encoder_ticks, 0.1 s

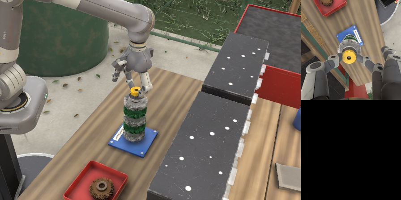R joints 20 10 19 98 -28 86 -152, 549 -24 268, 0 0 -100, -61 79 0, 35, tips 0 -36 175, 30 97 176, 0 23 176, -30 95 176. Torso joints 625. Camera 562 -985 1012, 4 77 -64, 100 1 7
2277,2162,2270,3164,1724,3029,313,35,0,-36,175,30,97,176,0,23,176,-30,95,176,625

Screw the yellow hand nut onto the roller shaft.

2264,2163,2255,3163,1727,3027,454,20,0,-12,168,30,97,176,0,-12,160,-30,94,176,625
